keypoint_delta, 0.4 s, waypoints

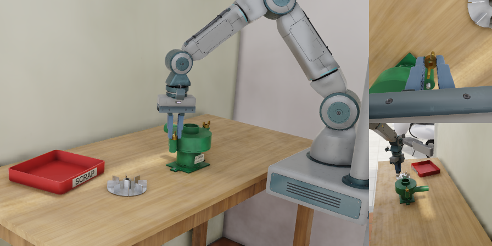R -4 427 1440, 0 100 0, -98 0 -21, 17. Base. Camera 574, 2 26 97, 100 -6 0

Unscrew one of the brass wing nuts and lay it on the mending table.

R502579435484500499518500502 B500500500
